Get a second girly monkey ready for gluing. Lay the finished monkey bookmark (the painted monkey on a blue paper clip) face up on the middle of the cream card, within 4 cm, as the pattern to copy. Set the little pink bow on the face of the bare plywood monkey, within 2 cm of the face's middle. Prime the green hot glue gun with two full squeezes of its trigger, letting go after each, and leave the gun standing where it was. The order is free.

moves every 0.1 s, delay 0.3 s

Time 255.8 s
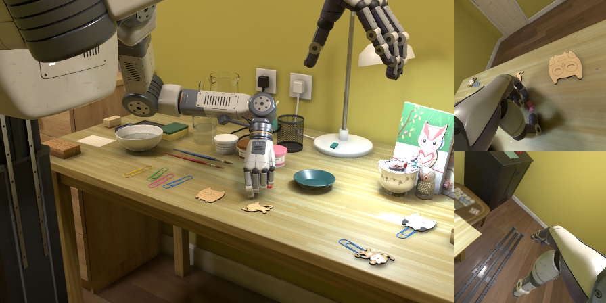C520 R542531431500600500587500451096t515488623i521606624m504606625r487607622l472604602e457509394 L513640561500600500513500599020t517478606i517429607m506457574r490460566l478461559e441585598

Lt501498500i500504500
L500502501t501497500i500505500
Lt501497500
Li500502501
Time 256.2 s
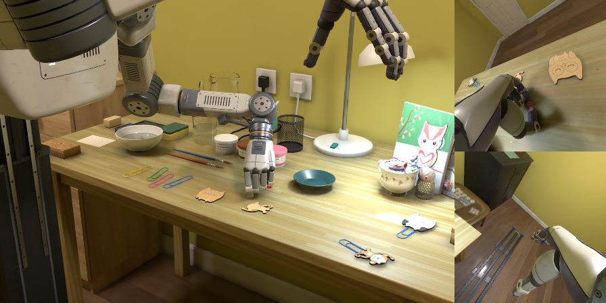C520 R542531431500600500587500451096t515488623i521606624m504606625r487607622l472604602e457509394 L513640561500600500513500599013t517473606i518434607m506457574r490460566l478461559e441585598

Lt500499500i500501500m500500499
Lt500499499m500500497r500500497l501500498
Lt500497499i500503499
Lt500498499m500500497r500500497l501500497
Lm500500497r500500497
Lm500500497l500500498
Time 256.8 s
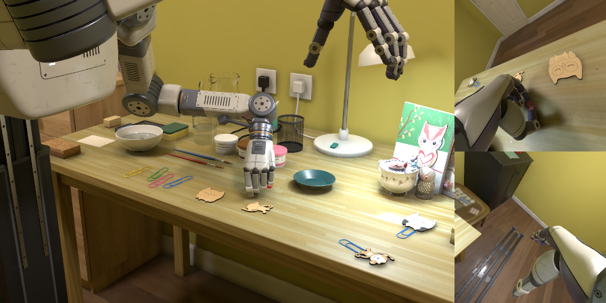C520 R542531431500600500587500451096t515488623i521606624m504606625r487607622l472604602e457509394 L513640561500600500513500599010t517471606i518436607m506457573r490460565l479461559e441585598

hold
L500498500
L500493500m500499499r500499499l500499499
L500487500
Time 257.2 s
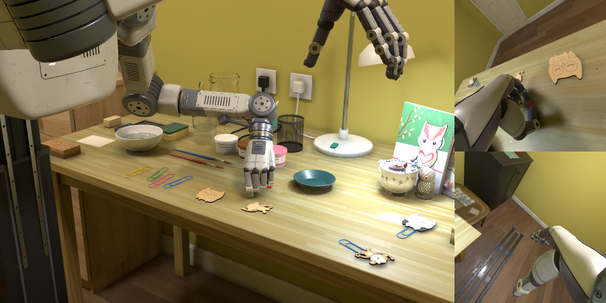C520 R542531431500600500587500451096t515488623i521606624m504606625r487607622l472604602e457509394 L513640561500600500513500599009t517470606i518436607m506457569r490460561l479461556e441585598

L500483498500501500500
L500483492500504500500
L500485485500507500500
L501489479500510500500
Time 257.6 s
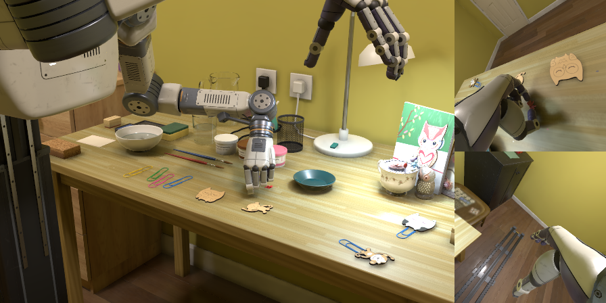C520 R542531431500600500587500451096t515488623i521606624m504606625r487607622l472604602e457509394 L513638561500600500513500599008t517470606i518437607m506456568r490459560l479460555e441584598

L502491476500512500500
L502493473500514500500
L501493471500515501500e524505493
L501493472500514500500
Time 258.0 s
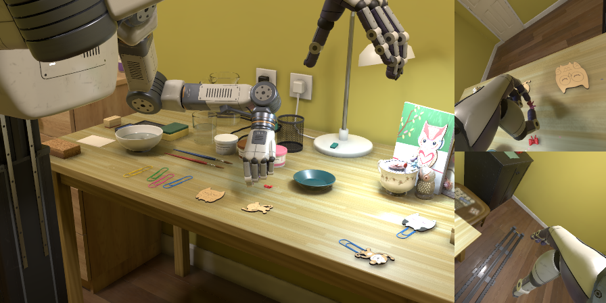C520 R542531431500600500587500451096t515488623i521606624m504606625r487607622l472604602e457509394 L513631555500600500522500598009t517470606i518437607m506456567r490459560l478459555e444583599

L501493474500513500500
L501495480500510500500
L501496485500507500500
L500498493499504500500
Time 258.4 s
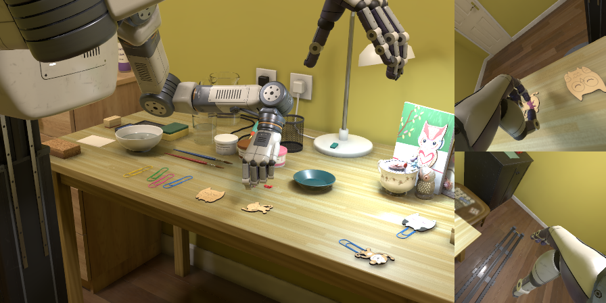C520 R542531431500600500587500451096t515488623i521606624m504606625r487607622l472604602e457509394 L514628544500600500541500591009t517470606i518437607m506456567r490459560l478459555e454585597

Lt500498500i501503499r500499499
L500500500
hold
L500502499
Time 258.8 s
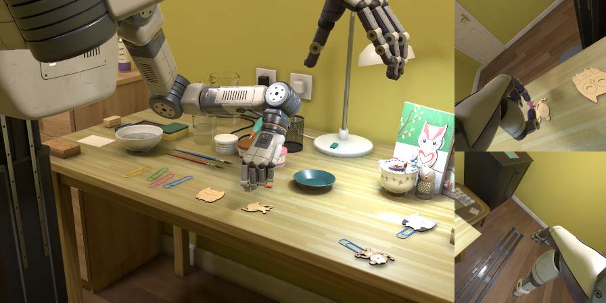C520 R542531431500600500587500451096t515488623i521606624m504606625r487607622l472604602e457509394 L514627538500600500551499586009t517470606i518437607m506456567r490459560l478459555e460585595

L500509500
L500516500
L500521500
L500521500
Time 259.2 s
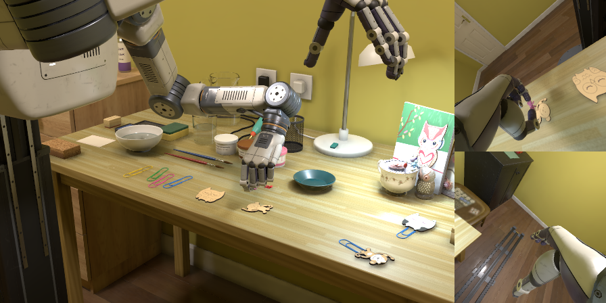C520 R542531431500600500587500451096t515488623i521606624m504606625r487607622l472604602e457509394 L514627538500600500551500586008t517470607i518438607m506456567r490458559l478459555e460585595

L500519500
L500515500
L500511500
L500508500
